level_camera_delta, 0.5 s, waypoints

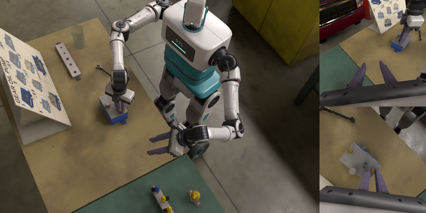R -98 1502 915, -1 100 -1, 90 0 -43, 18. L 52 1410 679, -69 71 11, 16 0 99, 50. Base. Camera 2564, 5 85 53, 100 -6 0

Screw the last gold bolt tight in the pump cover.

R500500500500534500482 L500500500
